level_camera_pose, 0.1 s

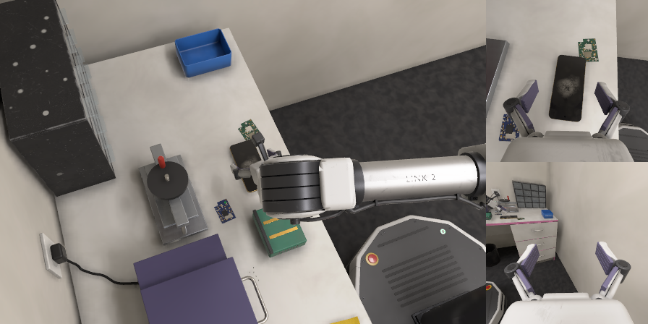R 848 850 1062, -99 7 12, 11 -18 98, 96. L 58 1080 565, -32 69 64, 90 1 44, 96. Camera 1139, 3 89 46, 100 -3 0
R712713515401507512511482598096 L515770391468569564590501544096

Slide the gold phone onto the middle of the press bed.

R712713516 L516771390472571565592500539096
